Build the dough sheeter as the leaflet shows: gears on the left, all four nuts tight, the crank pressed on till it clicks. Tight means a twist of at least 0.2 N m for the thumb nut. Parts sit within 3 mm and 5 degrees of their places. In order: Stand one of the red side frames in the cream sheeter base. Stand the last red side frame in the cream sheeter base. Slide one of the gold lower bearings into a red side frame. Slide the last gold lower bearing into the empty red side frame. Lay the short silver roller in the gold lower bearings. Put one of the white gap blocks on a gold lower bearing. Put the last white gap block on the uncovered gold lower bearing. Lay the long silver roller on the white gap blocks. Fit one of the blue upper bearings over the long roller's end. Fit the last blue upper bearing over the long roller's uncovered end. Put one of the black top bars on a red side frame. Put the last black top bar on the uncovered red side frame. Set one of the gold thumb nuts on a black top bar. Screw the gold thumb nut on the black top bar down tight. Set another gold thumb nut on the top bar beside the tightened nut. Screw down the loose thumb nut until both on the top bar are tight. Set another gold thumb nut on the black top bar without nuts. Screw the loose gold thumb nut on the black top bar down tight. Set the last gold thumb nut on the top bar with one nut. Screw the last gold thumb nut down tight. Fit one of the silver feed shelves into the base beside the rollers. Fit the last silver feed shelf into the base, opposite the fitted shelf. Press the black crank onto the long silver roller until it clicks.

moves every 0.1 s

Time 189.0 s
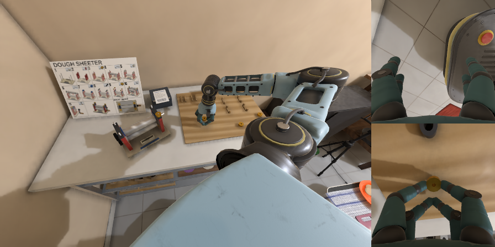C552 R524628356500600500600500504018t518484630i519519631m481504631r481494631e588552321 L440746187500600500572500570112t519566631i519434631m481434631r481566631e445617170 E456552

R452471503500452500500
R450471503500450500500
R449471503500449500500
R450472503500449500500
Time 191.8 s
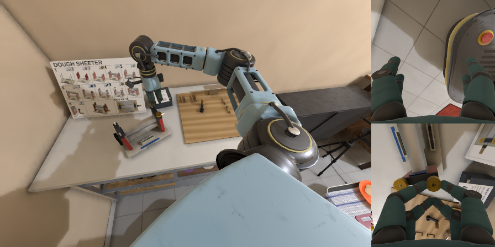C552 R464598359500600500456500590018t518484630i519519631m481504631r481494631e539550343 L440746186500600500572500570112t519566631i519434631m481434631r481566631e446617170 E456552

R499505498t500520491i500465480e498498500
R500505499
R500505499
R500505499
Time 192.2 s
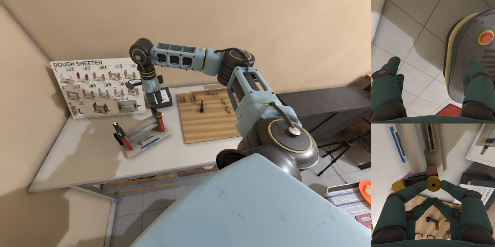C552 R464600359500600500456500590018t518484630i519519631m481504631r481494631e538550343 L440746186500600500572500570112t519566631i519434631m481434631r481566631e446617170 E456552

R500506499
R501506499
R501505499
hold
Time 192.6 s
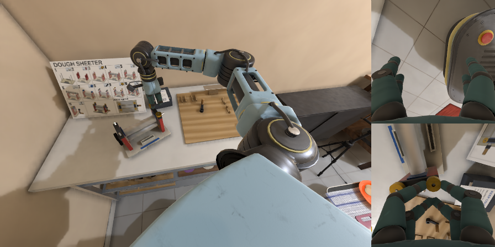C552 R464602359500600500456500590018t518484630i519518630m481504631r481494631e538551343 L440746186500600500572500570112t519566631i519434631m481434631r481566631e446617170 E456552

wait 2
Rt500511496i500481492m500481489r500519490
Rt500501500i500501500m500501500r500501500
Rt500498500i500502500m500502500r500498500
Rt500496500i500504500m500504500r500496500
Rt500490500i500509500m500513499r500486499
Rt500489501i500509500m500518500r500485500
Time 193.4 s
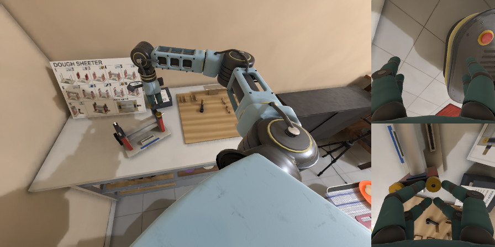C552 R464602359500600500456500590029t518478630i519524631m481510631r481488631e538551343 L440746186500600500572500570112t519566631i519434631m481434631r481566631e446617170 E456552

Rt500495501i500504500m500515500r500487500
Rt500502500i500497500r500493500
R505498501t500504500m500503500r500497500
R512495505
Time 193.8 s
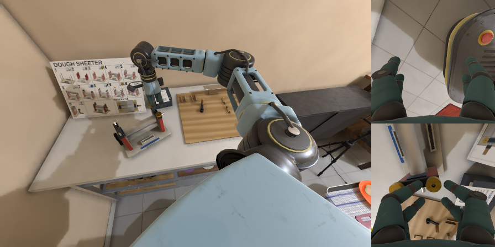C552 R464602359500600500456500590034t518475631i519526631m481524631r481476631e539551343 L440746186500600500572500570112t519566631i519434631m481434631r481566631e446617170 E456552

R519494511i500498500m500495499r500504499
R523495516t500509497i500487496m500484495r500516495
R493497504t500504499i500495499m500494498r500506498
R437498477t500510498i500485496m500487496r500514496
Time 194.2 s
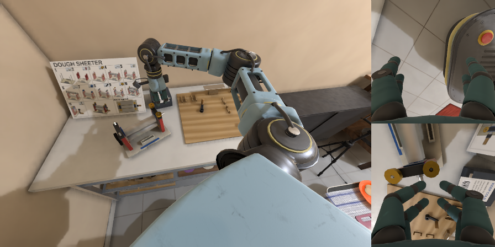C552 R469600363499600500456500590020t518481629i519518629m481514629r481485629e542551343 L440746186500600500572500570112t519566631i519434631m481434631r481566631e445617170 E456552

R412498456t500497502i500504502m500508502r500493502
R429499450r500492503
R488500474500500501500r500491503
R564503516
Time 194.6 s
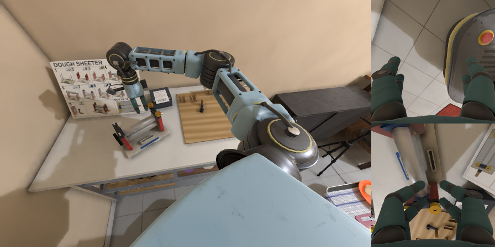C552 R449600352501600500456501590025t518479631i519520631m481520630r481479631e525551342 L441746187500600500572500570112t519566631i519434631m481434631r481566631e447617171 E456552

R595500542
R577500547m500499500
R512500521e502497499
R433499482e434496497
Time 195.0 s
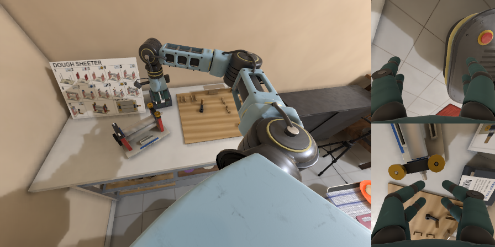C552 R469600363499600499456500590028t518478631i519523631m481523631r481478631e542551342 L439746186500600500572501570112t519566631i519434631m481434631r481566631e444617170 E456552

R405499456i500499500e414496493
R427499449e439497492
R494500474
R570499515r500502499
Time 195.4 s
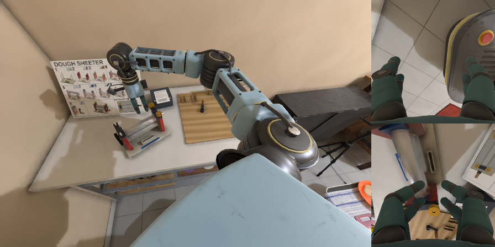C552 R449601352501600499456501590028t518478631i519522631m481522631r481477632e526550342 L441746187501600500572500570112t519566631i519434631m481434631r481566631e447617170 E456552

R596499542
R575501548
R511501521
R434500482
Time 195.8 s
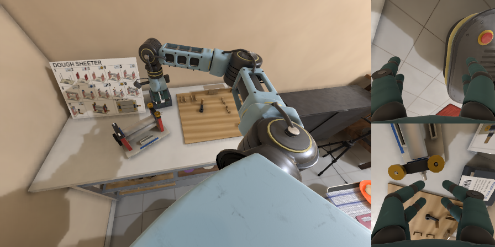C552 R469600363499600499456500590029t518478631i519523631m481523631r481478631e542551342 L439746186500600500572501570112t519566631i519434631m481434631r481566631e444617170 E456552

R406499456
R428499448
R494499473e500497500
R569499514r500501500
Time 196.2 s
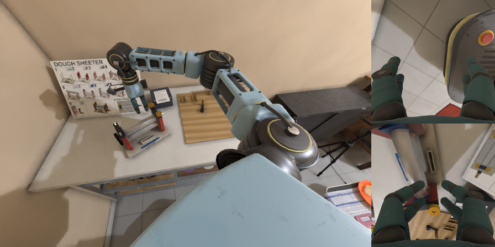C552 R449600352501600500456501590028t518478631i519522631m481522631r481478631e526551342 L441746187500600500572500570112t519566631i519434631m481434631r481566631e447617170 E456552

R596500542
R575501548
R511501522
R434500483
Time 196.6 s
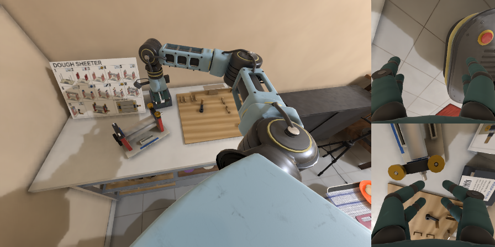C552 R469601363499600499456500590029t518478631i519523631m481523631r481478631e542551342 L439746186500600500572501570112t519566631i519434631m481434631r481566631e444617170 E456552

R406499456
R428499448
R494499473
R569499514e567499505
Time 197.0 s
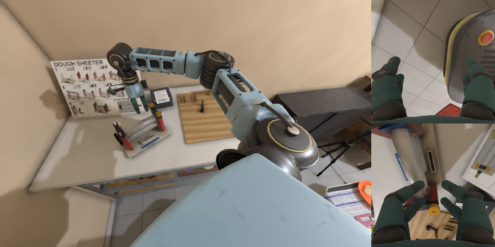C552 R449601352501600500456501590028t518478631i519522631m481522631r481477631e526551342 L441746187500600500572500570112t519566631i519434631m481434631r481566631e447617171 E456552

R596500542
R575501548
R511501522 L501499500
R434500483
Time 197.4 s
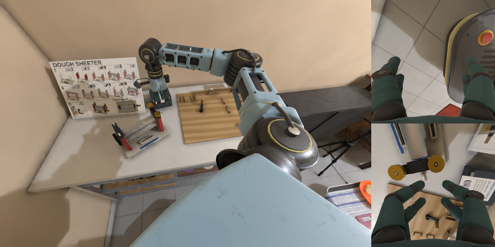C552 R469600363499600499456500590029t518478631i519523631m481523631r481477631e542551342 L439745186500600500572501570112t519566631i519434631m481434631r481566631e444616169 E456552

R406499456
R428499448
R494499473
R570499514
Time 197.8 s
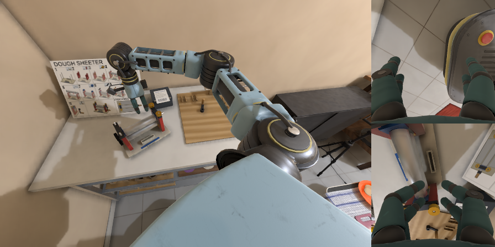C552 R449600352501600500456501590028t518478631i519522631m481522631r481477631e525551342 L441746187500600500572500570112t519566631i519434631m481434631r481566631e447616170 E456552

R594500537t500498500i500502500m500502500r500499500
R568502536
R524503517e513499500
R487502500i500497499e486497500
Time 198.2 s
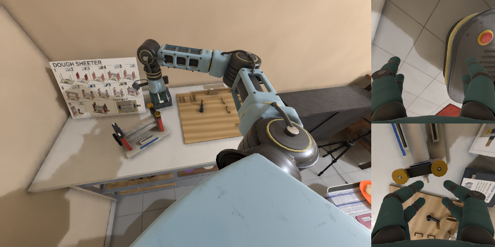C552 R468601361499600499456500590033t518476631i519525632m481525631r481476631e542551342 L439746186500600500572500570112t519566631i519434631m481434631r481566631e445616169 E456552

R477501492
R483500492
hold
hold
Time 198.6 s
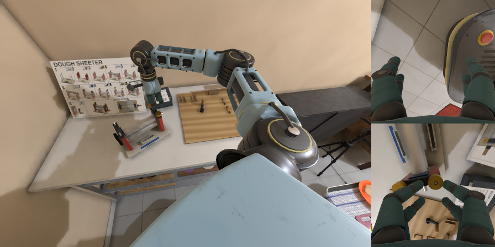C552 R464601359500600499456501590032t518476631i519524631m481525631r481476631e539551343 L440746187500600500572500570112t519566631i519434631m481434631r481566631e446617170 E456552

hold
hold
R500494499t500499500i500501500r500499500
R501489499
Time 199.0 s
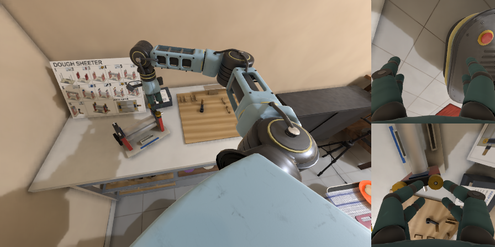C552 R463601359500600499456501590032t518476631i519525631m481525631r481476631e538551343 L440746186500600500572500570112t519566631i519434631m481434631r481566631e446617170 E456552

R501484499
R501484499
R499488500
R498494500
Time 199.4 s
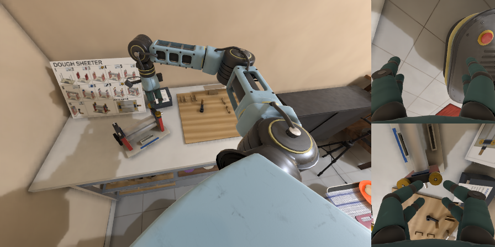C552 R463597359500600500456500590034t518475631i519525631m481525631r481475631e538549343 L440746186500600500572500570112t519566631i519434631m481434631r481566631e446617170 E456552

R496498501
R496501501
R498506500
R499511499
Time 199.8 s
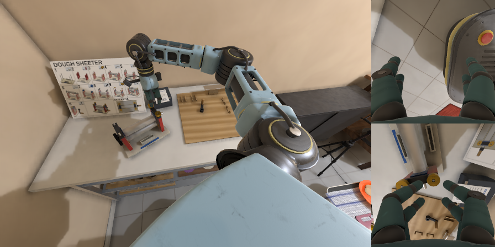C552 R462597360500600499456501590034t518475631i519525631m481525631r481475631e536549343 L440746186500600500572500570112t519566631i519434631m481434631r481566631e446617170 E456552

R500515499
R501516499
hold
R501506499
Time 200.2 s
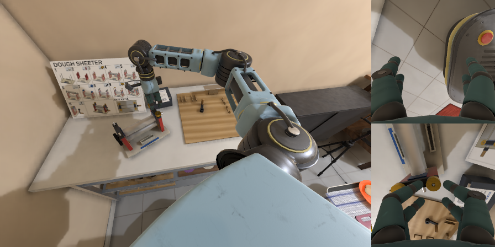C552 R462601360500600499456501590034t518475631i519525631m481525631r481475631e537551343 L440746186500600500572500570112t519566631i519434631m481434631r481566631e446617170 E456552

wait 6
R501500500
hold
hold
hold
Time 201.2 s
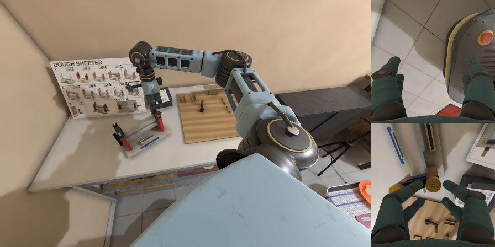C552 R462602360500600499456500590034t518475631i519525631m481525631r481475631e537551343 L440746186500600500572500570112t519566631i519434631m481434631r481566631e446617170 E456552

R516497510t500501500i500499500r500501500
R521495515t500506498i500491498m500491498r500509498
R479495497t500503500i500497500m500497500r500503500
R428496470t500507498i500489497m500489497r500511497
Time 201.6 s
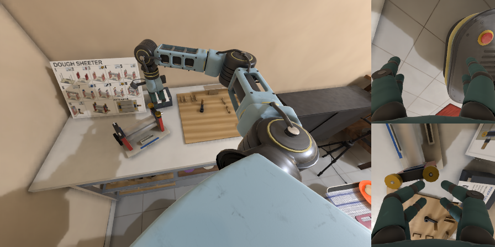C552 R465601363500600499456500590025t518479630i519521630m481520630r481480630e539551343 L440746186500600500572500570112t519566631i519434631m481434631r481566631e445617170 E456552

R421498454t500499501i500501501m500502501r500498501
R455499459
R529500494
R589500531e584499507
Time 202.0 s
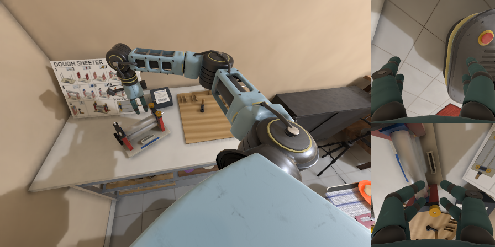C552 R450601352501600500456501590026t518478631i519521631m481521631r481478631e526551342 L441746187501600500572500570112t519566631i519434631m481434631r481566631e447617170 E456552

R590499547
R549500539i500501500
R470500502
R410500467
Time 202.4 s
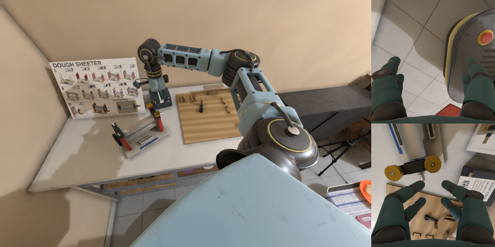C552 R468601363499600499456500590028t518478631i519523631m481523631r481478631e539551342 L439746186500600500572501570112t519566631i519434631m481434631r481566631e444617170 E456552

R412500450
R454499456
R532499494r500504499
R590499530
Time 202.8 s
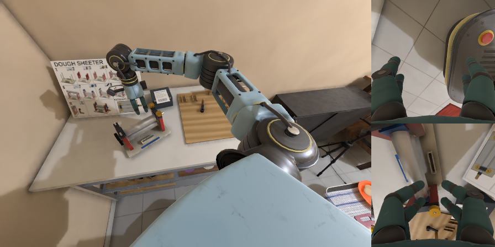C552 R450601352501600500456501590028t518478631i519522631m481523631r481477631e527551342 L441746187501600500572500570112t519566631i519434631m481434631r481566631e447617171 E456552

R589499547
R548501539m500495499
R469500502e465497498
R411499468t500498500i500501500m500501500r500498500e418495492
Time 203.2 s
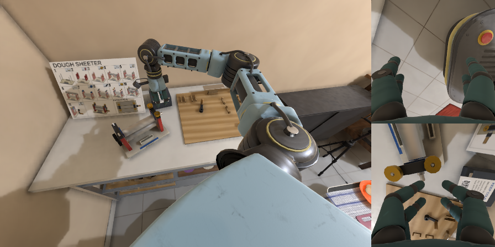C552 R466601363499600499456500590029t518478631i519523631m481522631r481478631e539552342 L439746186500600500572501570112t519566631i519434631m481434631r481566631e444617170 E456552

R417499458i500501500m500502500
R460499469
R518500497
R553500518501497501500
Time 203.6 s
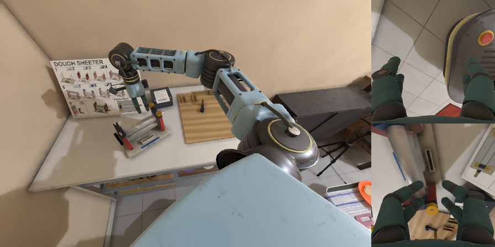C552 R450601354501600500456501590032t518475631i519524631m481524631r481475631e526550342 L441746187500600500572500570112t519566631i519434631m481434631r481566631e447616170 E456552

R551501524500482501500
R530501519500465500500
R507500511500451500500
R496500507500447499500
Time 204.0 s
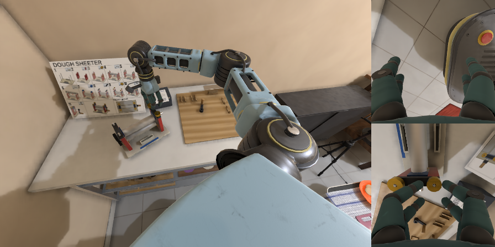C552 R461602361499600500432500574032t518475631i519524631m481524631r481475631e535551343 L440746186500600500572500570112t519566631i519434631m481434631r481566631e445616170 E456552

R496499503500460499500
R499499501500476500500
R500499500
hold
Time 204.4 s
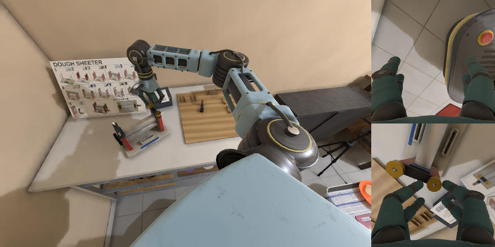C552 R460601362500600499411500546032t518475631i519524631m481524631r481475631e534551343 L440746186500600500572500570112t519566631i519434631m481434631r481566631e446616170 E456552

hold
hold
R500501500t500506500i500495500m500494500r500505500
R500502500
